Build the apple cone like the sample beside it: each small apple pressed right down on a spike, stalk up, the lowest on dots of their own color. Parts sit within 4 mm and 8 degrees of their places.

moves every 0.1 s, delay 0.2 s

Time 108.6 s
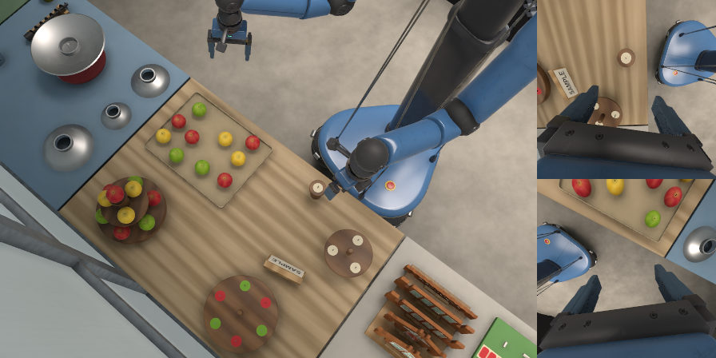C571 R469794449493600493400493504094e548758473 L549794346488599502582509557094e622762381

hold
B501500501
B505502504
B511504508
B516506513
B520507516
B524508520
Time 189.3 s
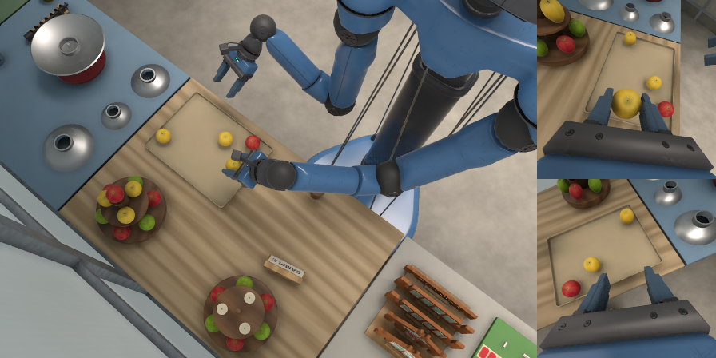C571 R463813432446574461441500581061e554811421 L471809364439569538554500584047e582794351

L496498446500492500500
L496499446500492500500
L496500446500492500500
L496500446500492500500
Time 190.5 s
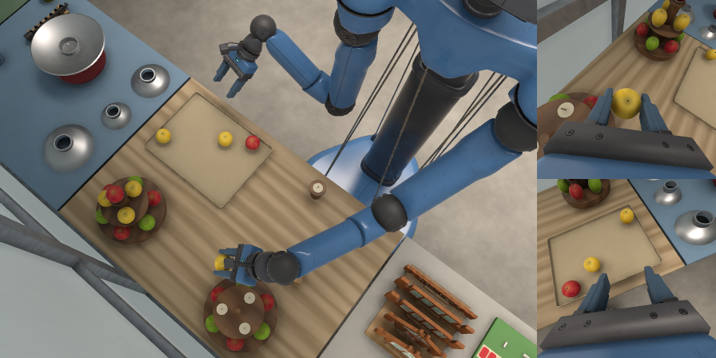C571 R463813432446574461441500581061e554811421 L466806292430570515520499598047e576782323

L497499452499492500500
L498499464500494500500
L499499478500497500500
L500499489
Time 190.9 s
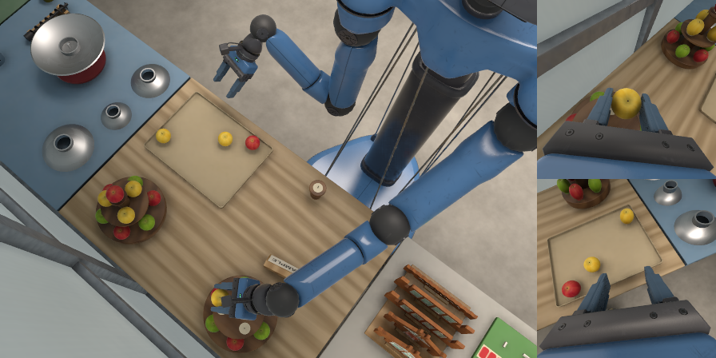C571 R463813432446574461441499581061e554811421 L464806271429570507509500600047e573771313

hold
hold
L500500501500499500500
hold
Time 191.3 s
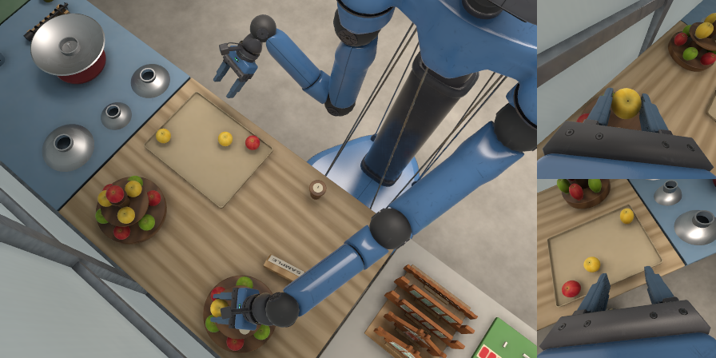C571 R463813432446574461441500581061e554811421 L464806266429570506508500600047e571766309

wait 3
L500499501
hold
L500499501
hold
hold
L501509500
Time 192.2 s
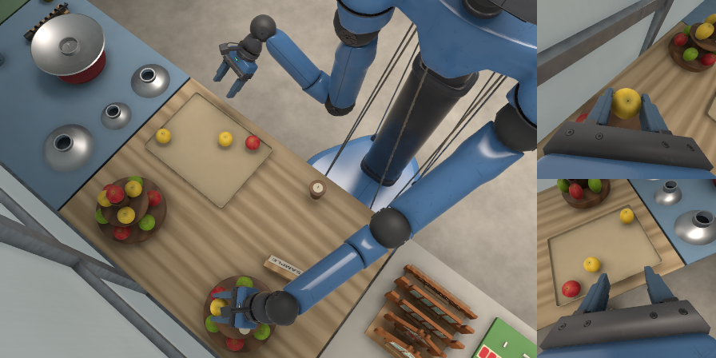C571 R463813432446574461441499581061e554811421 L464806267428570505507500600047e571767310

L501518500
L501520500
L500519499
L500519500
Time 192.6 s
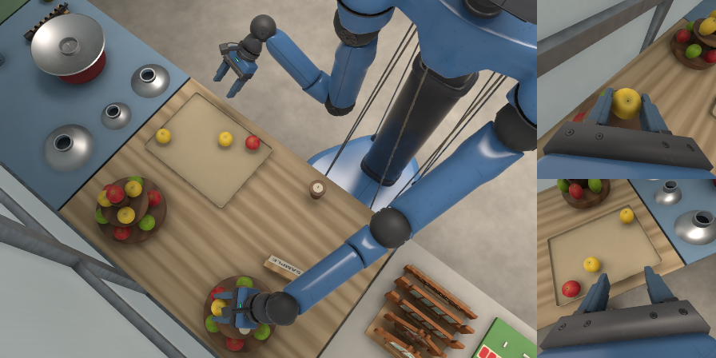C571 R463813432446574461441500581061e554811421 L464811267428570505507500600047e572767310

L499517500
L500517501
L501520500500500499500
L500516500
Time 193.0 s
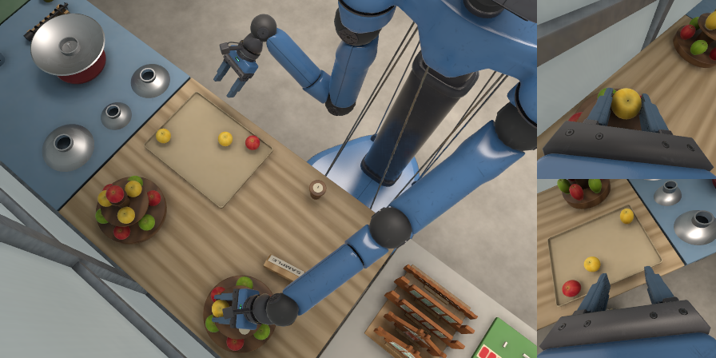C571 R463813433446574460441499581061e554811421 L464816266427568505507500600047e571765309

L501511500
L502504501
L502498501
L501496501
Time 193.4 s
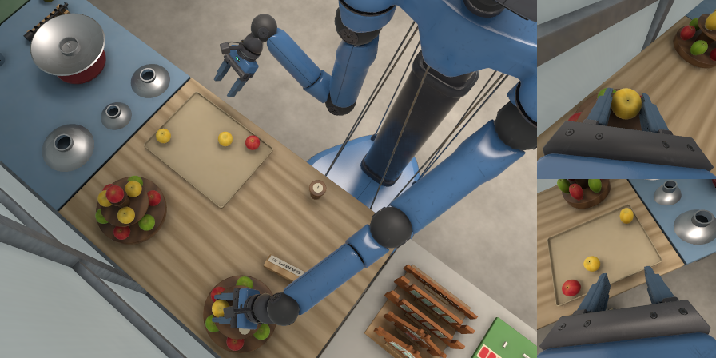C571 R463813433446574461441500581061e554811421 L464816266427568505507500600047e571765309

hold
hold
hold
hold
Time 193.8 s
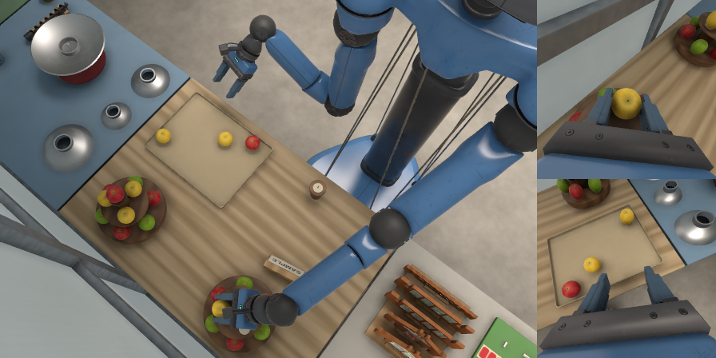C571 R463813432446574461441499581061e554812421 L464815266428569505507500600047e571767310

hold
L500501500
L501503500500500500514
hold
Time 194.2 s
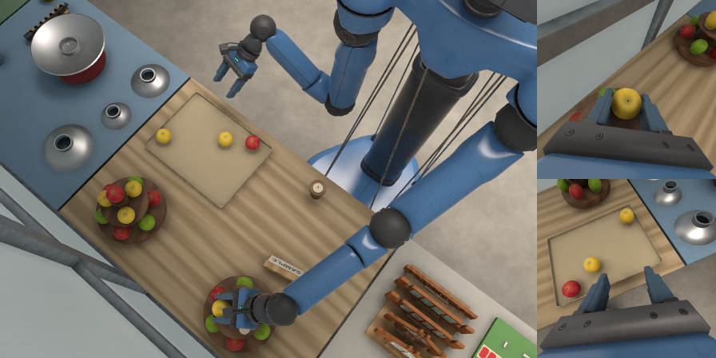C571 R463813432446574461441499581061e554811421 L464815267428569505507500600047e571767310

hold
L500501500
hold
hold
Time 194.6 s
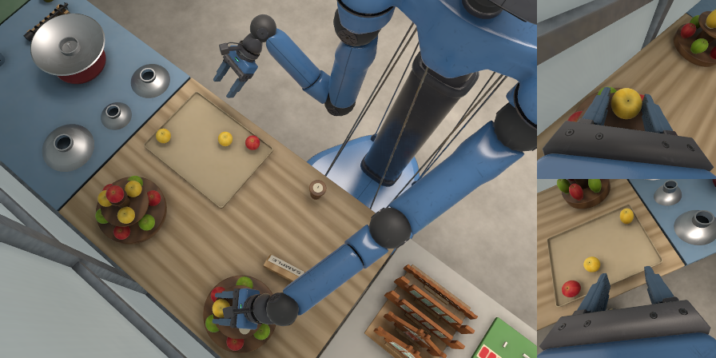C571 R463813432446574461441500581061e554811421 L464816267428569505507500600061e571767310

R500500499 L501498500
R500503493499497500500 L501492500
R500506485499493500500 L501483501
R501510475500488500500 L506471505
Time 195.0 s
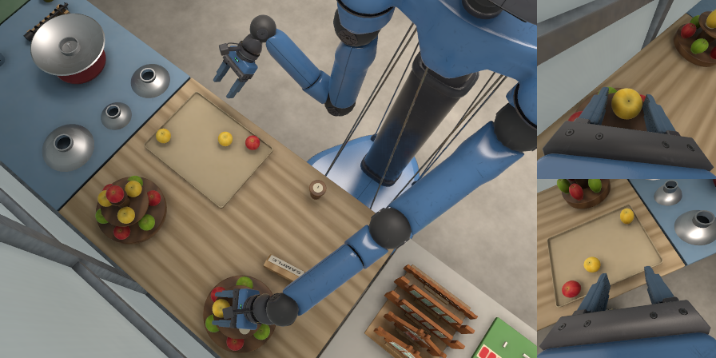C571 R463814432446574460440500580061e554811421 L464816266428569505507500600061e571767310

R501513467500484500500 L514463511500500499500
R501515464499483500500 L525472519
R501514465499484501500 L534484526
R501514465499483501500 L540494531500501499500
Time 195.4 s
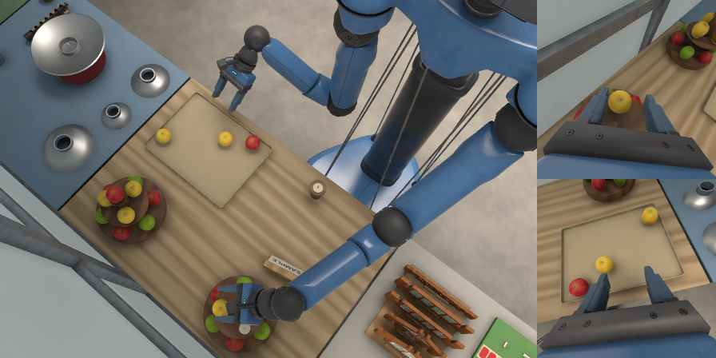C571 R463819420455574450426500567061e555811421 L469803270429570505507500600061e574772312

R501514465500483501500 L542498533500501498500
R501512471500486500500 L543501533
R501509480499490500500 L544502533501500499500
R501504490499495500500 L544501534501500499500
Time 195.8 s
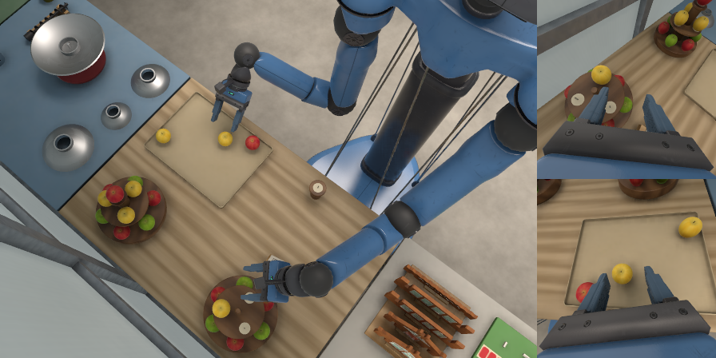C571 R463825404468574440411500546061e554811422 L486800283430571505507501600061e586789321

R501501497 L544500534500500498500
L544501533
L543502533
L543503533501501498500
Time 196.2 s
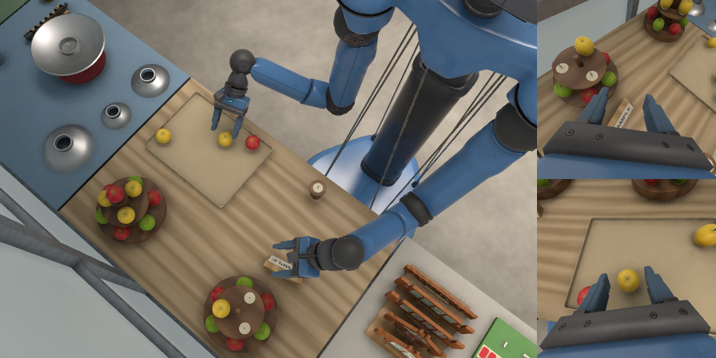C571 R464827400473573437408500540061e553811422 L506800298431572504506501600061e600801331

L543505533
L537516529
L528529522500501499500
L516530513
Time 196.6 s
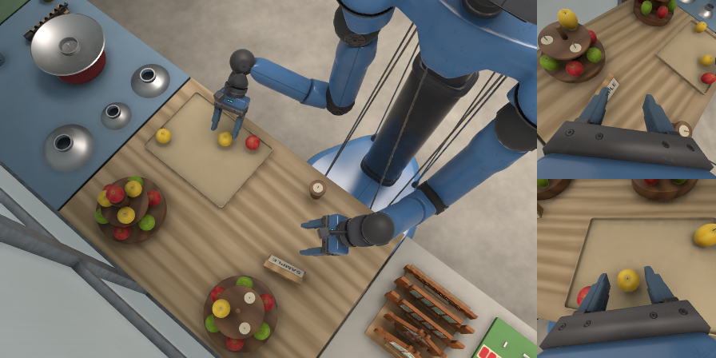C571 R464827400473573437408500540061e553811422 L524802312432573505507500600061e614808342

L507523505500500499500
L501513501
L500505500
L500501500
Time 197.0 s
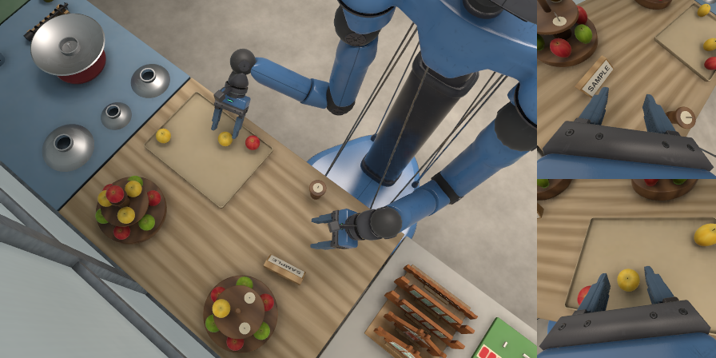C571 R464827400472573437409500540061e553811422 L530813316433574505507500600061e627811350

hold
hold
hold
R499505498
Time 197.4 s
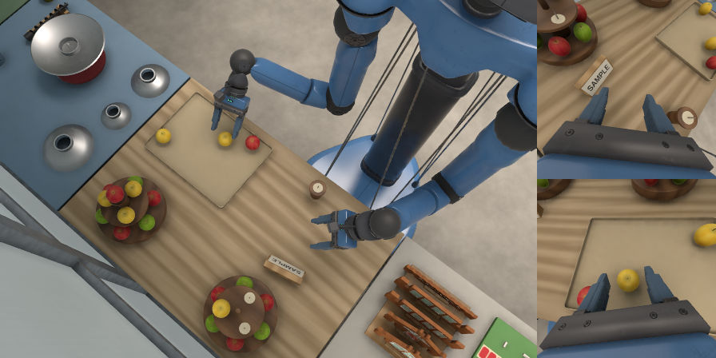C571 R464827400473573437409500540061e553811422 L530814316433574505507500600061e627811350

R499511497
R498519496
R498524495
R498521495
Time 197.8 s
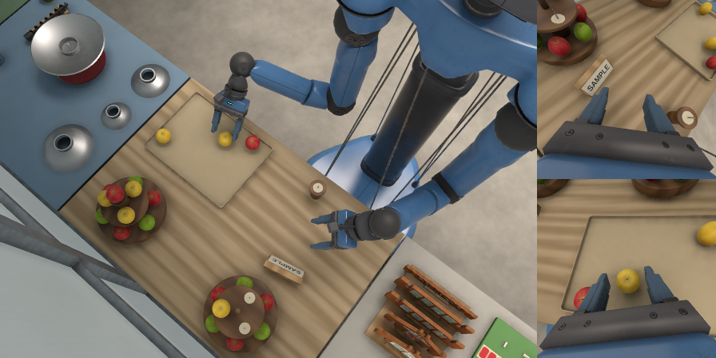C571 R463830399473573437408500540061e554811422 L530814316433574505507500600061e627811350

R499514497
R500507499
hold
hold
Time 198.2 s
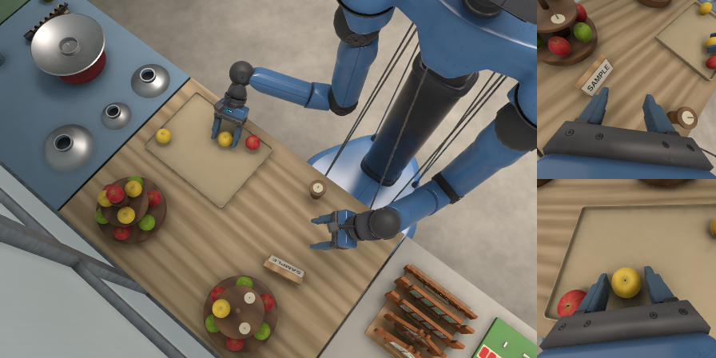C571 R462839398473573437408500540061e556811422 L530814316433574505507500600061e627811350

R500499500500500500480
hold
hold
hold
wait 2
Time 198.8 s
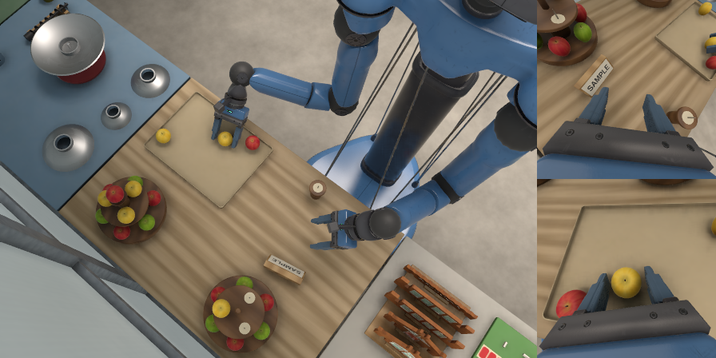C571 R462839398473573437408500540058e556811422 L530814316433574505507500600061e627811350

R500498500
R500492500
R500483500
R500469499
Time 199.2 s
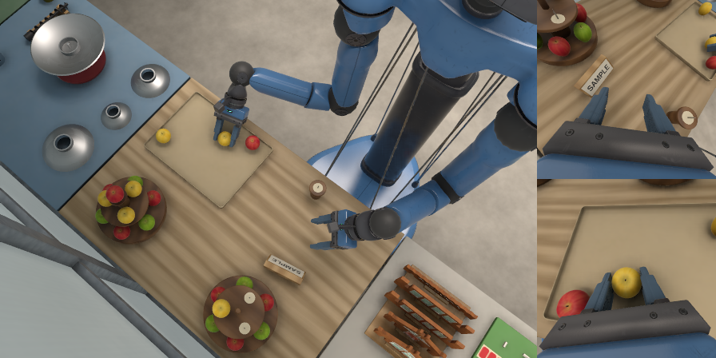C571 R462838398473573437409500540047e556811422 L530814316433574505507500600061e627811350

R500456497
R499450492
R499450485500498500500
R499454476500495500500
